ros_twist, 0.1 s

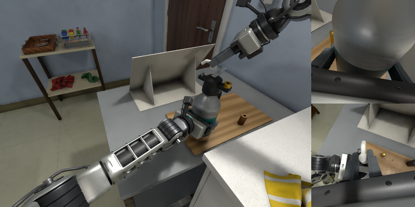R 495 -312 1115, 47 46 -75, 70 -72 0, 18. L 470 -307 898, 43 -84 -34, -89 -46 0, 93. Base. Head -15 40. Camera 122 -22 1310, 74 -20 -64, -26 -97 0

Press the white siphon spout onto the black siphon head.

right_twist: {linear: {x: 0.009, y: 0.025, z: 0.001}, angular: {x: -0.01, y: -0.04, z: -0.17}}
right_gripper: {position: 0.000}
left_twist: {linear: {x: 0.000, y: 0.000, z: 0.000}, angular: {x: 0.00, y: 0.00, z: 0.00}}
left_gripper: {position: 0.083}
cmd_vel: {linear: {x: 0.000, y: 0.000}, angular: {z: 0.00}}
head: {pan: 0.00, tilt: 0.00}
